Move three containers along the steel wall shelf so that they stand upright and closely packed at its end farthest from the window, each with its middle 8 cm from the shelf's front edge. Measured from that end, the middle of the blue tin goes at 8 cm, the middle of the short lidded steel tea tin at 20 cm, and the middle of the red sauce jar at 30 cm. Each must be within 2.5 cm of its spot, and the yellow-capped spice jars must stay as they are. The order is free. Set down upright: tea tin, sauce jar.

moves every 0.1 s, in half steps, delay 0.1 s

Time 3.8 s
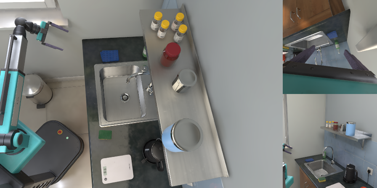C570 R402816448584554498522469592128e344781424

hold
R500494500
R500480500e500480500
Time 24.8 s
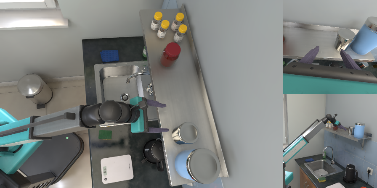C570 R552697291582557506508500400093e475673285

R468492609
R472494609
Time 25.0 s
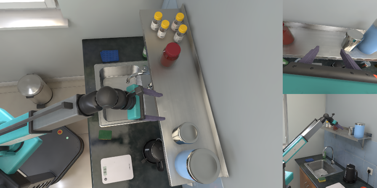C570 R548697303582557506508500400093e472673295

R475494610
R479496611
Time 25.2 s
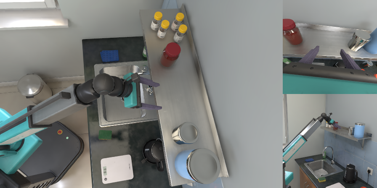C570 R545696312582557506508500400093e469672305

R482496612
R488498612
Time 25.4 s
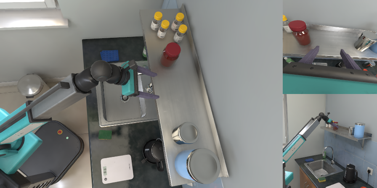C570 R542695326582557506508500400093e467671315

R492498611
R496500609
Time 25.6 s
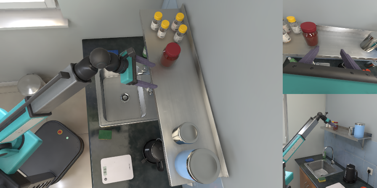C570 R541695335582557506508500400093e466671326

R498500604
R498500585
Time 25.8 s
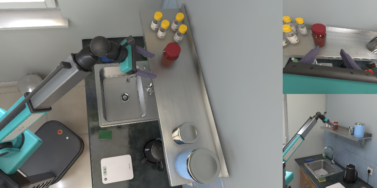C570 R540695347582557506508500400093e466671336

R498500562
R500500532
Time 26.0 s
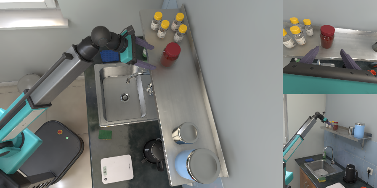C570 R540695360582557506507500400093e466670345

R501500510
hold
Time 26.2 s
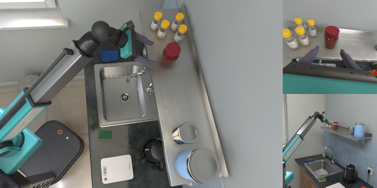C570 R539695364582557506508500400093e466670348

hold
R520504502500496500515
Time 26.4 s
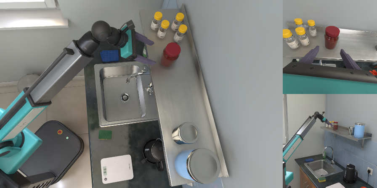C570 R539695364582557506508500400093e466670348

R544510504500492500500
R566518507500490500500
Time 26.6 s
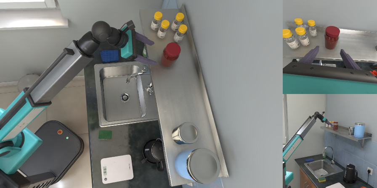C570 R541695364582557507509500400093e467670348

R577520509500488500500
R580520510
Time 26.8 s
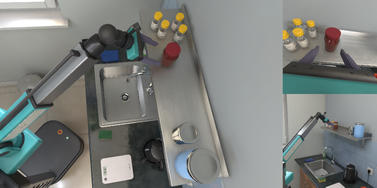C570 R548697365581557510512500401093e474672347

R575520510500496500500
R558516507
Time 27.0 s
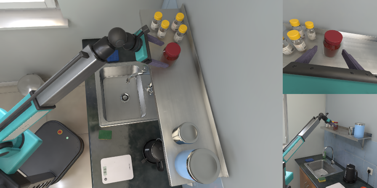C570 R556699366581558513516500401108e482673347

R538512506
R518504502
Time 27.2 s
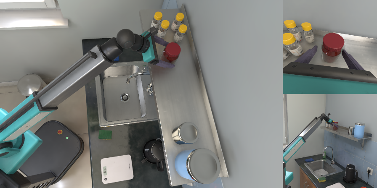C570 R563701367581558513516500401108e488675347

R504500501
hold
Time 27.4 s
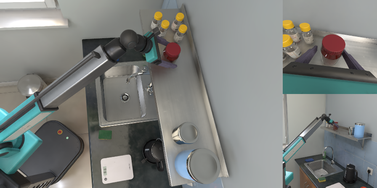C570 R565702367581558513516500401108e491675348

hold
R500500500500500500460
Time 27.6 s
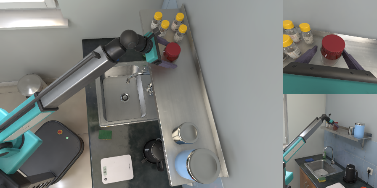C570 R565702367581558513516500401108e490675348

R500500500500500500460
R500500500500500500460
hold
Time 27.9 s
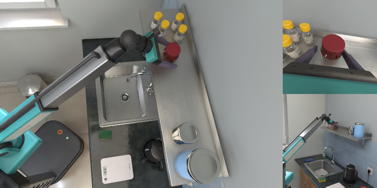C570 R565702367581558513516500401108e490675348

R501500502500500500460
R500500500500500500490
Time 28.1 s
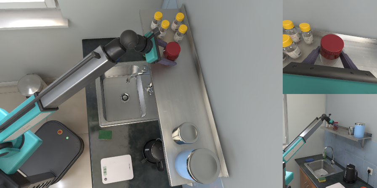C570 R565702367581558513516500401080e490675348

R500498500500500500490
R500488500500500500490
R500478500
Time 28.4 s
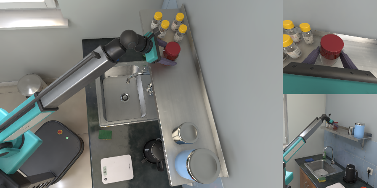C570 R565702367581558513517500401079e490675348

R500466500
R497466499
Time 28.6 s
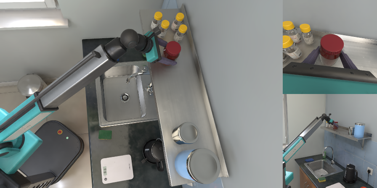C570 R566701367580558513517500401079e491674348

R496474499
hold
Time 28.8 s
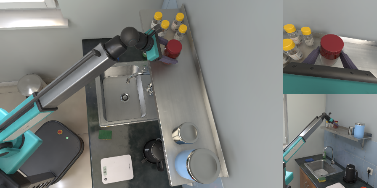C570 R565697367581558513517500401079e491671348

hold
hold
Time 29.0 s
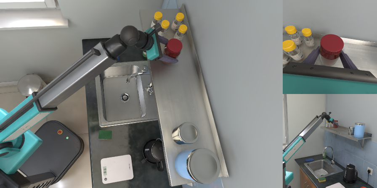C570 R565696367581558513517500401079e491669348

R501496478
R505496454501502497500
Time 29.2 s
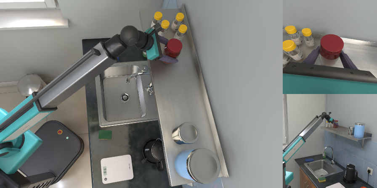C570 R565696367581558513517500401079e491670348

R508496425
R509496406500504500500
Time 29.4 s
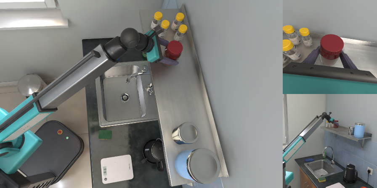C570 R566696365581558513516500401079e491670344

R512496394
R512496390500506500500
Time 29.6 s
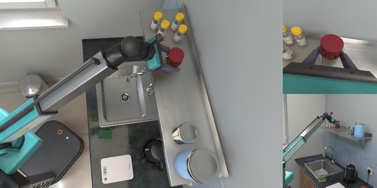C570 R567696353581557512515500401079e492670336

R512496388500508500500
R512496388
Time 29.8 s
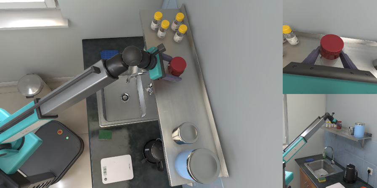C570 R569696342581557511514500401079e493670326

R512496388500506500500
R513496385499506498500
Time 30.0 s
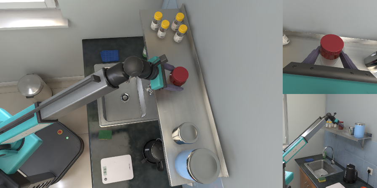C570 R570696330581557510512500401079e494670317

R512498390497506499500
R512500394
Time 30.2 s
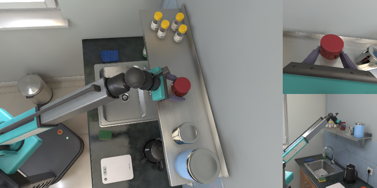C570 R572696321581557508510501400079e495670307

R509510416500502500500
R507522440
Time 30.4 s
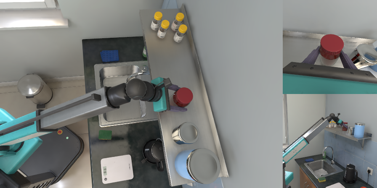C570 R574696306582557506508500400079e496671298

R502528470
R499522492
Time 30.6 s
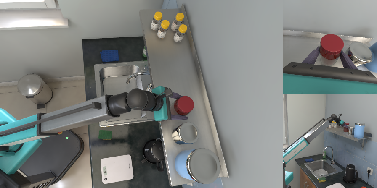C570 R575699299582557507508500400079e497673292

R498510501
hold
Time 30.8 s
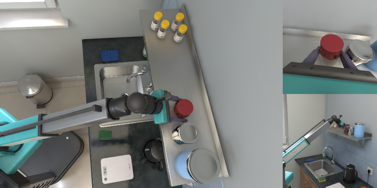C570 R575702298582557506508500400079e497676291

hold
R500502500500500500510
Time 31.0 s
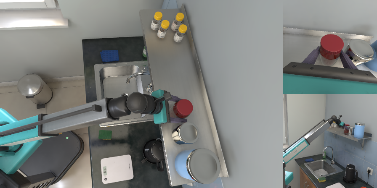C570 R575702298582557506508500400079e497676291

hold
hold
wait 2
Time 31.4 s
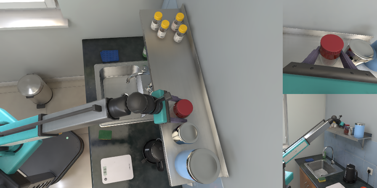C570 R575702298582557506508500400079e497676291

R500500500
R498498501
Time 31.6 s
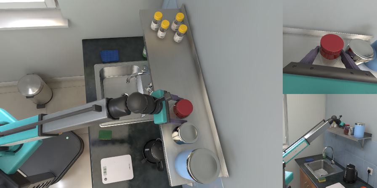C570 R575702298582557506508500400089e497676291

R487496500
R472492499
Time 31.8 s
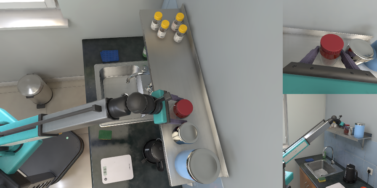C570 R575702298582557506508500400089e497676291

R453486497
R437482495
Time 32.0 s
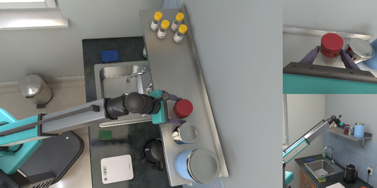C570 R572701298582557506508500400089e494676291

R418478495
R405474495
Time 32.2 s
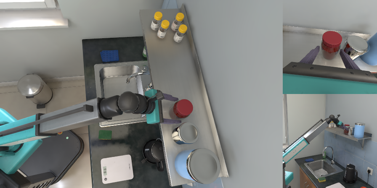C570 R565699297582557506508500400089e488675290

R403472494
R409474494
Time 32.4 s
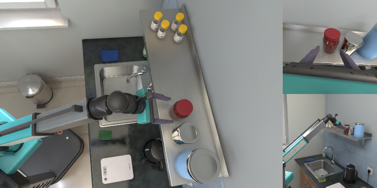C570 R555697297582557506508500400089e479673289

R428480495
R451486498
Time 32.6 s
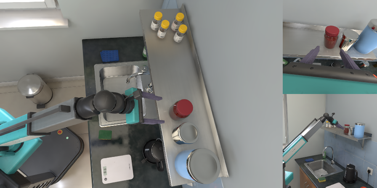C570 R548695296582557506508500400089e469671289

R477494500
R494498500
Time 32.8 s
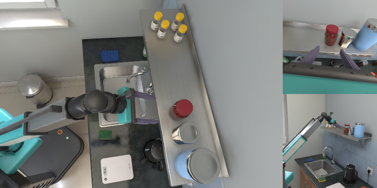C570 R539692295582557506508500400089e464670288

hold
hold
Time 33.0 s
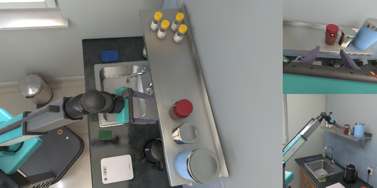C570 R538692295582557506508500400089e463669288

hold
hold
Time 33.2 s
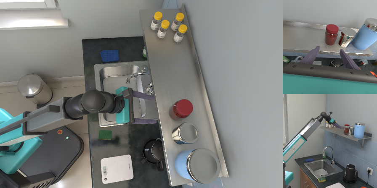C570 R538692295582557506508500400089e463669288

hold
hold
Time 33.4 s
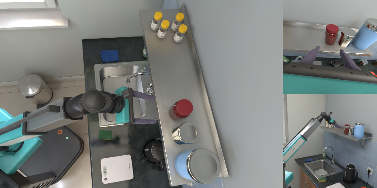C570 R538692295582557506508500400089e463669288

hold
hold
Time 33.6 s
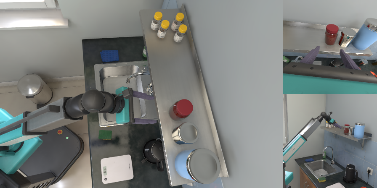C570 R539692295582557506508500400089e463669288

hold
hold
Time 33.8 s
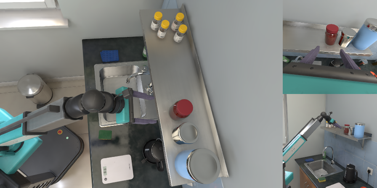C570 R538692295582557506508500400089e463669288

done
